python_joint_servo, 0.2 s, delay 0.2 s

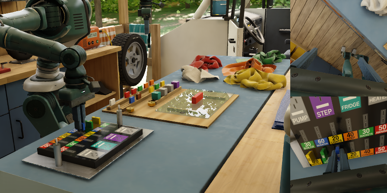R joints 93 114 -109 103 -94 74 17, 224 -588 53, 0 1 -100, -45 -89 -1, 8. L joints -31 125 31 110 117 -76 35, 411 326 234, 0 0 -100, 0 -100 0, 110. Torso joints 440. Base. Camera 468 -1590 435, -4 96 -29, 100 3 -3
right.servo_j([1.617, 1.982, -1.900, 1.794, -1.647, 1.296, 0.295])
right.gripper.move(0.008)
left.servo_j([-0.537, 2.180, 0.535, 1.916, 2.035, -1.325, 0.605])
left.gripper.move(0.110)
torso.move(0.440)
base.move(0.000, 0.000, 0.000)

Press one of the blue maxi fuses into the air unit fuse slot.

right.servo_j([1.600, 1.945, -1.973, 1.753, -1.645, 1.206, 0.290])
right.gripper.move(0.000)
left.servo_j([-0.545, 2.193, 0.541, 1.911, 2.042, -1.324, 0.610])
